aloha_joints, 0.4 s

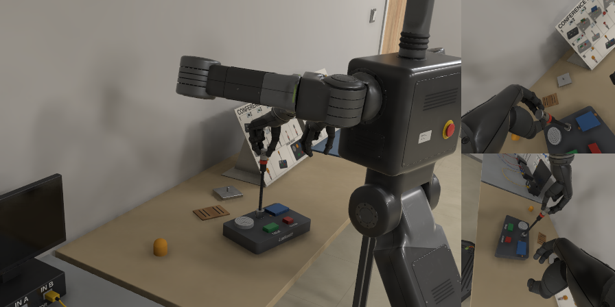R joints 86 56 -104 132 -113 43 -164, 320 -100 223, 0 0 -100, 39 92 0, 40, tips 15 19 124, 24 74 125, 6 74 126, -10 40 66, -21 39 59. L joints 94 36 -107 139 45 -92 114, 350 104 256, 3 0 -100, -99 -13 -3, 13, tips 15 -32 124, 24 -62 125, 5 -59 126, -10 -43 56, -22 -42 51. Torso joints 371. Base. Camera -693 1148 799, 70 -62 -35, -65 -76 5
[1.649, 0.620, -1.876, 2.420, 0.790, -1.614, 1.991, 0.14, 0.015, -0.032, 0.124, 0.024, -0.062, 0.125, 0.005, -0.059, 0.126, -0.010, -0.043, 0.056, -0.022, -0.042, 0.051, 1.494, 0.984, -1.811, 2.305, -1.981, 0.746, -2.871, 0.42, 0.015, 0.019, 0.124, 0.024, 0.074, 0.125, 0.006, 0.074, 0.126, -0.010, 0.040, 0.066, -0.021, 0.039, 0.059, 0.371, 0.000, 0.000, 0.000]

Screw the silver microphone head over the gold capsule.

[1.777, 0.911, -2.028, 2.383, 0.827, -0.865, 1.100, 0.00, 0.016, -0.048, 0.119, 0.023, -0.054, 0.123, 0.006, -0.051, 0.122, -0.011, -0.042, 0.056, -0.022, -0.042, 0.051, 1.494, 0.984, -1.812, 2.305, -1.982, 0.746, -2.871, 0.42, 0.015, 0.018, 0.124, 0.024, 0.074, 0.125, 0.006, 0.074, 0.125, -0.010, 0.040, 0.065, -0.021, 0.039, 0.059, 0.371, 0.000, 0.000, 0.000]
